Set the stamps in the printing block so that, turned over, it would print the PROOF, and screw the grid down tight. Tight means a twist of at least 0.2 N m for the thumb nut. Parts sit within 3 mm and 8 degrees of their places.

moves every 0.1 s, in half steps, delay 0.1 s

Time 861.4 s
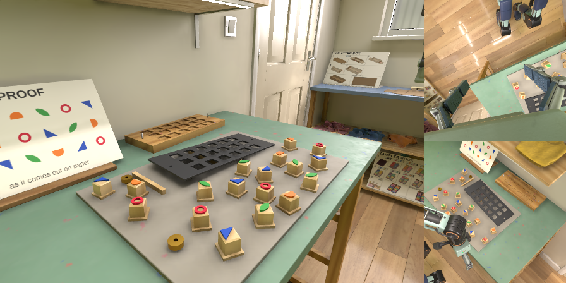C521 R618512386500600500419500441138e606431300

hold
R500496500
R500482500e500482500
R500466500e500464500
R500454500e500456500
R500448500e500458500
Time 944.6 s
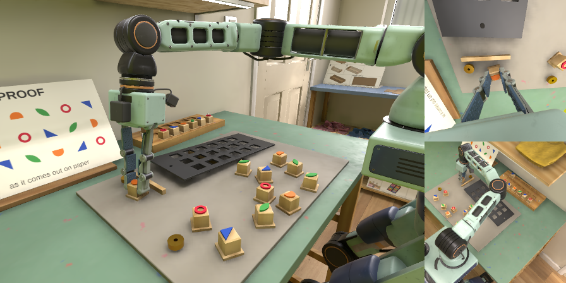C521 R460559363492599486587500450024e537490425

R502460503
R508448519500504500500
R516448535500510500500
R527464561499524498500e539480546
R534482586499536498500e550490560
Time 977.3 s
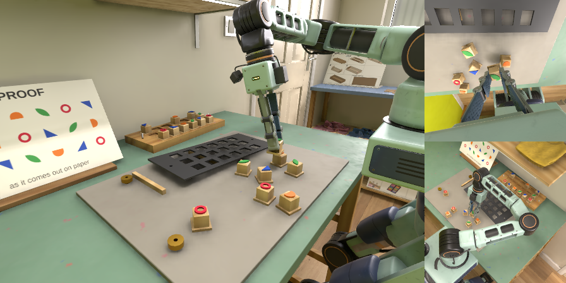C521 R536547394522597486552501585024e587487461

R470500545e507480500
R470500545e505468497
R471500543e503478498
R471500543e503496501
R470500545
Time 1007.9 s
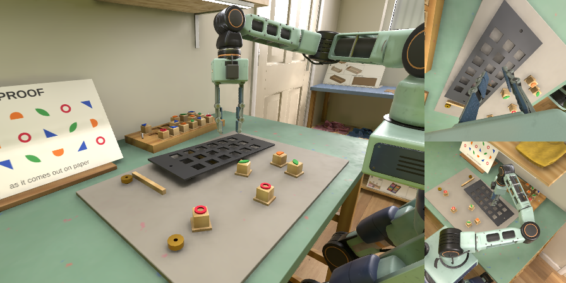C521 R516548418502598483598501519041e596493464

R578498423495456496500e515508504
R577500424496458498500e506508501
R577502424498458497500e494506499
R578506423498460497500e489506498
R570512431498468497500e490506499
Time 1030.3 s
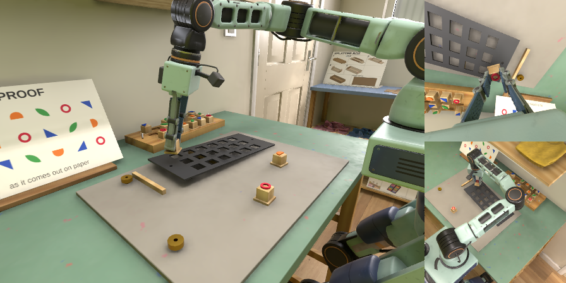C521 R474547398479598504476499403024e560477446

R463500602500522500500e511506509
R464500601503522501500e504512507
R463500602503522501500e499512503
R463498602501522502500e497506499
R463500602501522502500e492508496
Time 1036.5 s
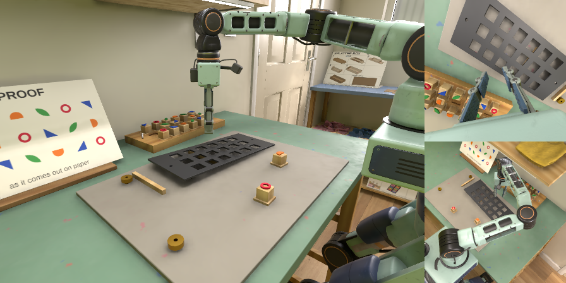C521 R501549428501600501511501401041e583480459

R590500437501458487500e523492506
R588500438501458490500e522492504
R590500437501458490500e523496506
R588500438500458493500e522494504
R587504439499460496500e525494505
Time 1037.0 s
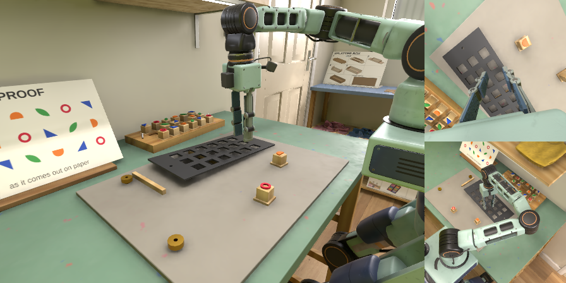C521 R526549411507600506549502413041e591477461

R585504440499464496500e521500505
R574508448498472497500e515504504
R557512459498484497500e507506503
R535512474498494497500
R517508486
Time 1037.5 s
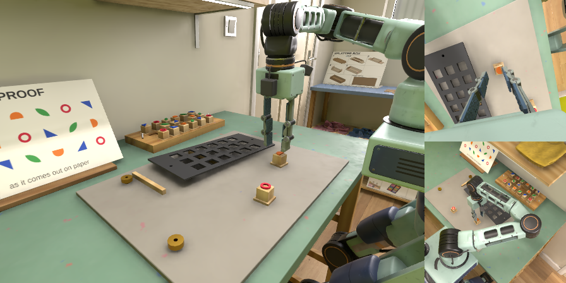C521 R543552399507599508566501425041e594478461

R507504496499500498500
hold
hold
R500514500
R499530498
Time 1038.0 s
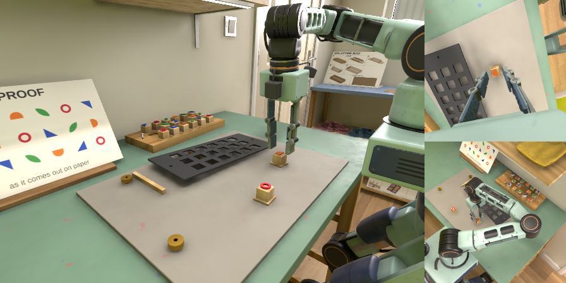C521 R544554399507599507566500425041e594478461

R499534498
R500530500
R500518500
R500506500500500500473
hold
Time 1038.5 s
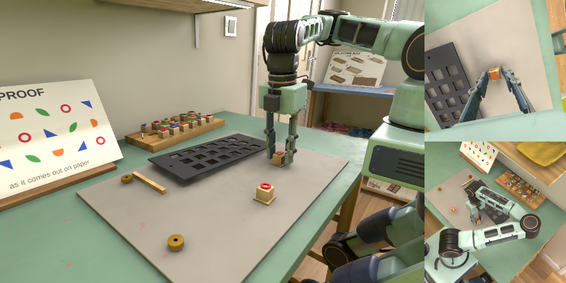C521 R544560398508599507566500425039e593480462

hold
hold
hold
hold
R500498500
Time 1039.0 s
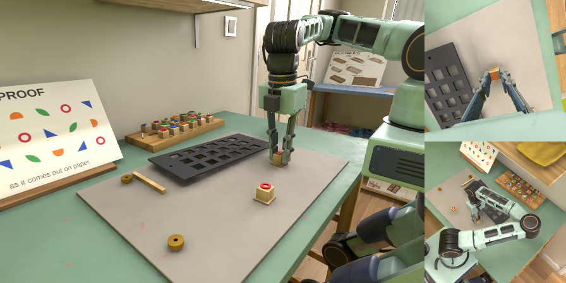C521 R544560399508599507566500425024e593480462

R500480500e503498501
R497460502e507486500
R484448508500496500500e502480496
R466450518500488500500
R442466529500474500500
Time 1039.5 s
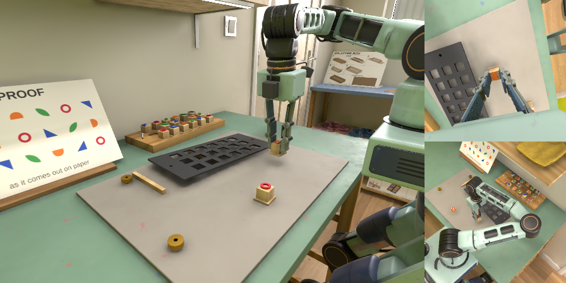C521 R540550401507599507569500428024e594477461

R421484541500460500500e471512496
R409494547500450500500e463522496
R407500551501446502500e464516493
R405500552502444503500e463516491
R407500551502444503500e462516490
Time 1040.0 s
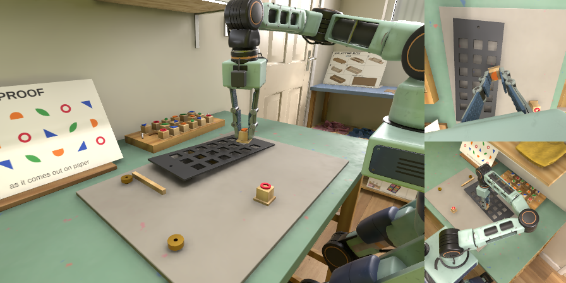C521 R516547413504600509594499466024e584481459

R407500551502444503500e463512489
R405500549502444503500e462512487
R405502549502446503500e461512485
R405502552502444503500e456510481
R407500551501444502500e458512480
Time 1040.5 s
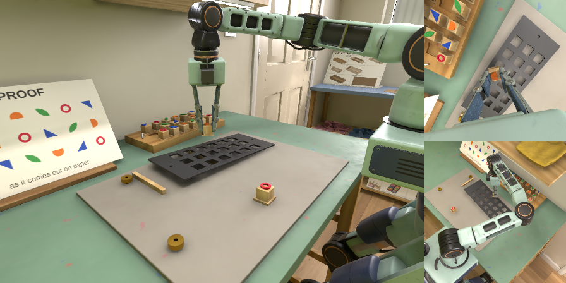C521 R491547427499600510599499517024e572484455

R405500552499444503500e452508475
R405502552501444504500e449506471
R405500552503446505500e446508466
R405500549503448505500e442512460
R409500547502450503500e440508451
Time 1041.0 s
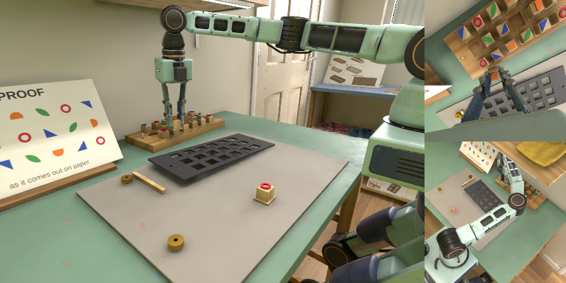C521 R465547441494600506577501564024e557487446

R424502541502464503500e438502448
R439502534502480503500e448502448
R460504520e467504465
R480508509504498502500e483504482
R493516504e496508498
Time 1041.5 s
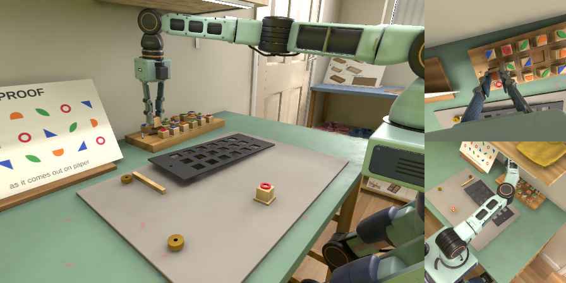C521 R452548448492600506564501577024e544488434

R498522501
R498522501
R500516500
R500508500
R500502500
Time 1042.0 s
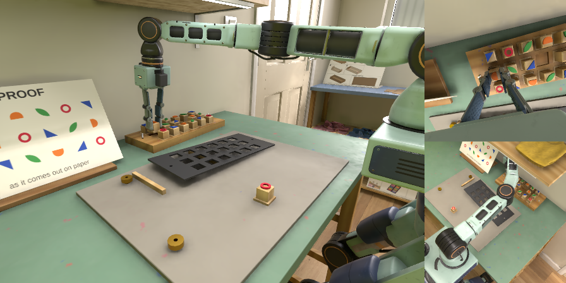C521 R451553448491599506564501577024e545490435

hold
hold
R500506500
R500512500
R500516500
R500514500
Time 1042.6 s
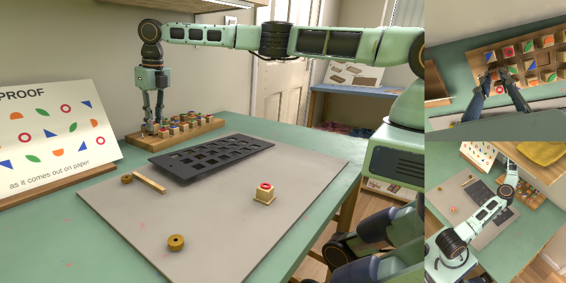C521 R451554448491599506564501577024e545491435

R500512500
R500510500
R500506500
hold
hold
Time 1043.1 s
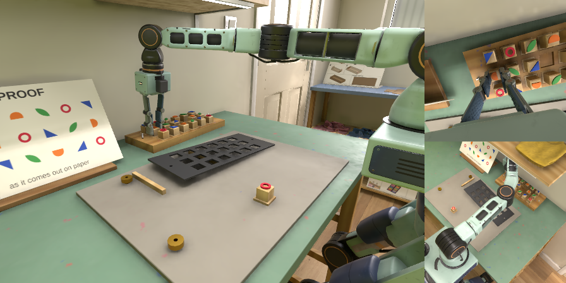C521 R451557448491599506564501577024e545492435

R500502500500500500510
R500502500500500500508
hold
hold
R500492500
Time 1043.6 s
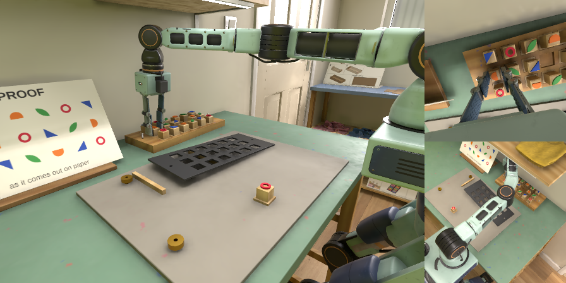C521 R451557448491599506564501577033e545492435

R498480501
R500470500
R500468500
R502474496499500498500
R510484491e502498506
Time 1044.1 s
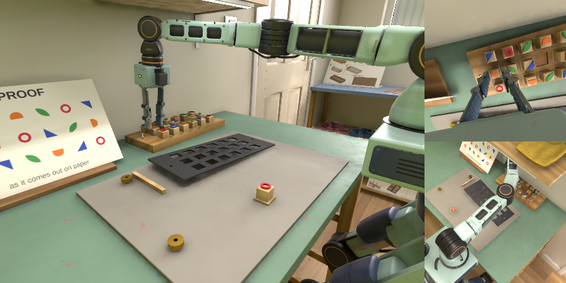C521 R451550448492599506564501577033e544488434

R527494479498500497500
R547498466496502498500
R562498453495504496500e551498550
R573500444494506494500e554502548
R577502439496506493539e550504541
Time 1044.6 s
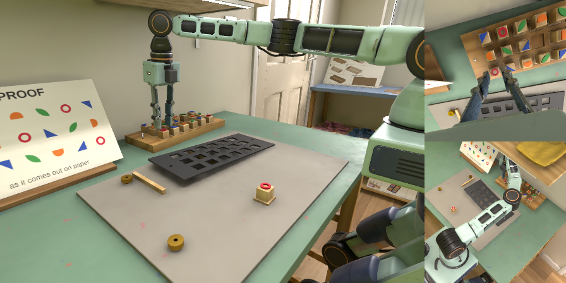C521 R465549438494600504566501575033e556488445

R577502439496506493500e548502535
R577502439494506494500e542500530
R578500440494506494500e540502526
R578500440494506494500e537504523
R577504439494506494500e535500520
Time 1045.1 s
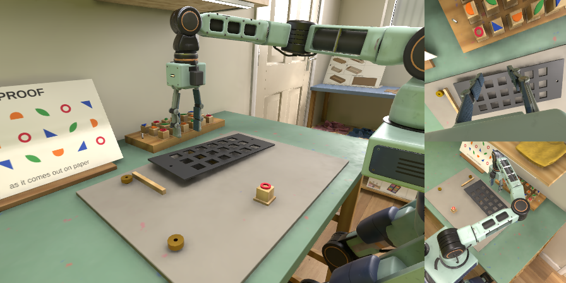C521 R486550421498600501570501571072e569489454

R568508447497506495500e530500516
R558510454e523508513
R540510466
R522510483
R509508492
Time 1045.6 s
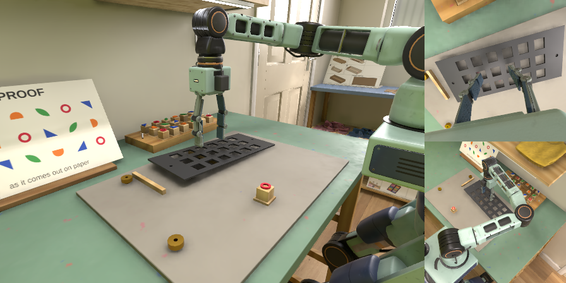C521 R499552411499600500572500569072e574489457

hold
hold
R500500500500500500500
hold
hold
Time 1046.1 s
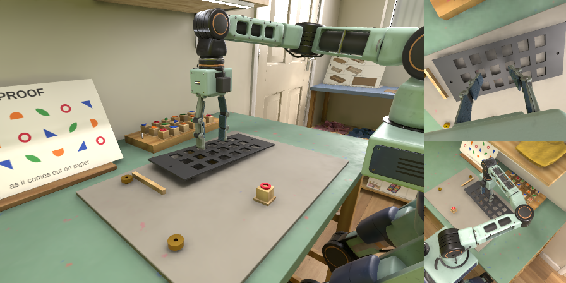C521 R499552410499600500572500569072e574490457

R497504507497502499500
R495510511496504498500
R497518509496504498500
R498524504496502498500
R498526501
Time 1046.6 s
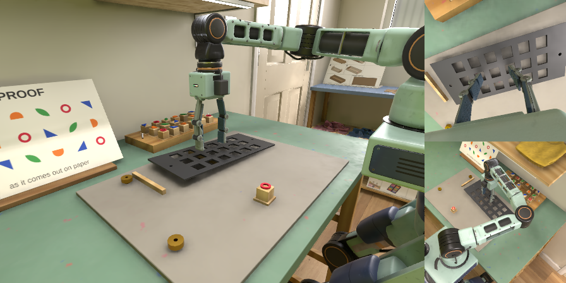C521 R499556412501600497574501568072e575492457

R499526498e501520502
R501526497
R502524499
R503526501
R503526501501500497490
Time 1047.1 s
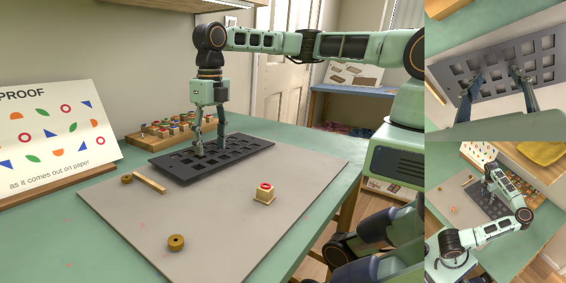C521 R498559412499600496574503567073e575494458

R504526502501500494490
R504526502501500494490
R507528503502500492490
R504530502502500492490
R507530503502500492490
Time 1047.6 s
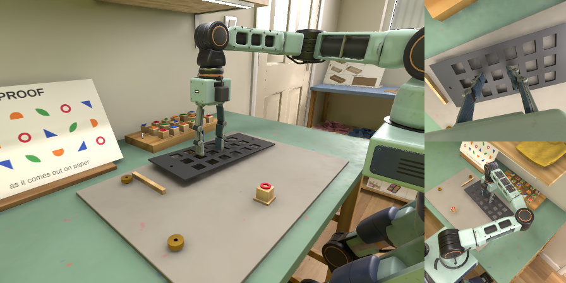C521 R498558412498600496574504567057e576494458

hold
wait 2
R507526503
R507520503503500491500
R507512503504500492500
R507504503506500494500
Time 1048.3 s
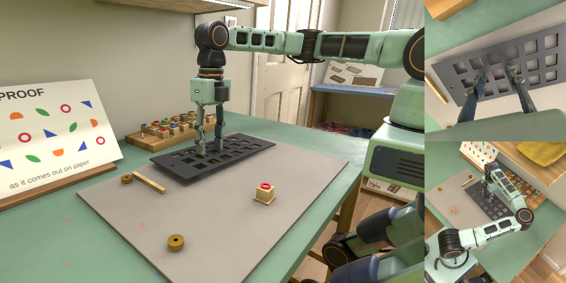C521 R498558412498600496574504567052e576494458

R503496501507500496500e489494495
R502490499
R500486500
hold
R500498500
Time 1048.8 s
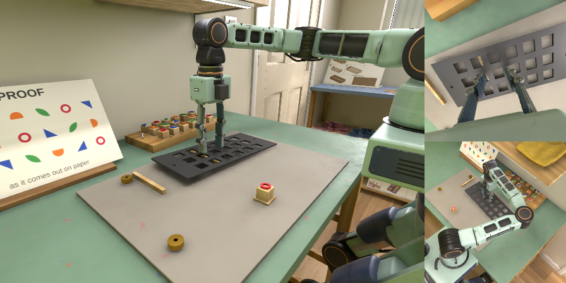C521 R499556412500600499574501567051e575492457

R500500500500500500520
R503500501498498501500
R508498502498496504500
R513498501498496504500
R514500503498498504500
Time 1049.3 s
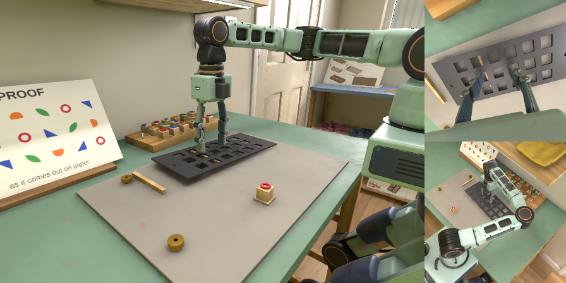C521 R500556412498600498573502569071e577492458

R510504501497500502500
R504506502497500502500
R500508500
R500510500
R500512500
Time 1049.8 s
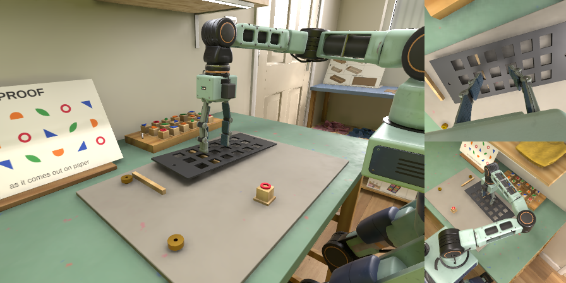C521 R501557412496600496572505569071e580494459

R500512500
R500510500
R500508500
R500506500
hold
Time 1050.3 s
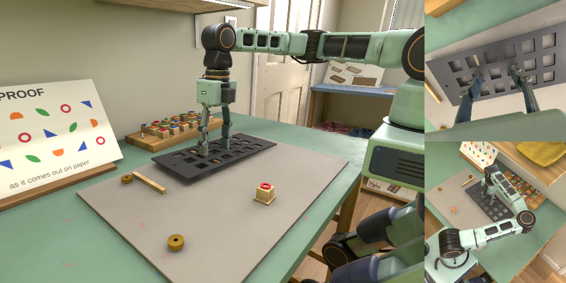C521 R501560412496600496572505569071e580495460

hold
R500500500500500500480
hold
hold
hold
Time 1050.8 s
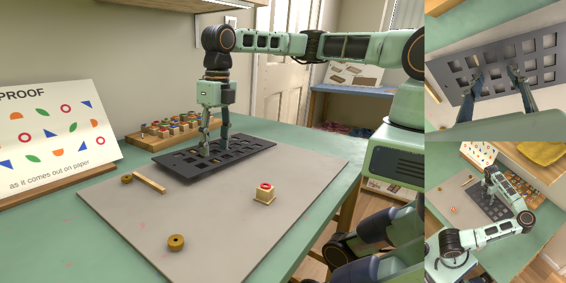C521 R501560412496600496572505569063e580495459

hold
hold
hold
R500496500
R500492500e496500498
R500486500503500498500e489494495
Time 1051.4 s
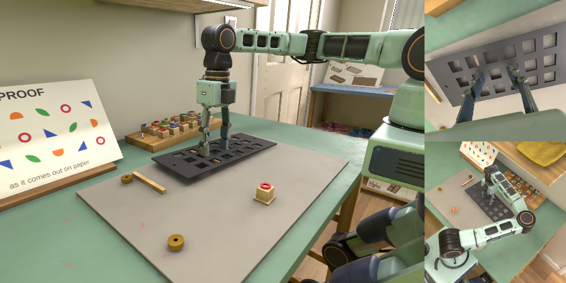C521 R501559412496600496572505569062e580495459

R499480498504500495500e487488495
R499476498504500495500
R500478500505500497500
R500484500
R499488498
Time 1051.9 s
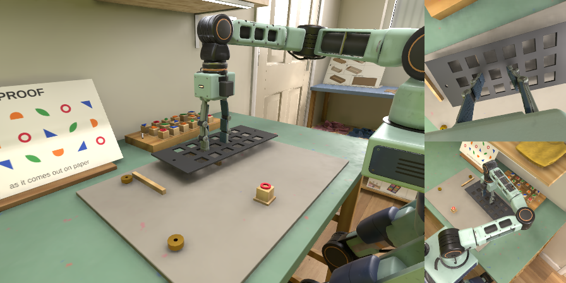C521 R501554412499600500572501569062e577491458

R501492497
R502492496
R509492484
R517494464e493502497
R526498439500496500500
